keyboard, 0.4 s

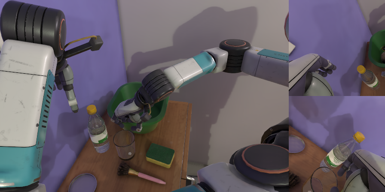R -82 494 459, 0 100 0, -94 0 33, 8, tips 17 27 105, 18 67 105, 7 33 80, -8 31 73, -17 31 64. L -206 279 383, 0 100 0, 51 0 -86, 93, tips 15 10 122, 21 -103 119, 4 -105 123, -13 -106 119, -28 -102 98. Camera 633, -3 61 79, 100 5 0

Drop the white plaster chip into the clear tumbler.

R> d31 r32 z14 thumb 0 -5 2 index 0 6 0 middle 0 2 6 ring 0 1 5 little 0 1 6
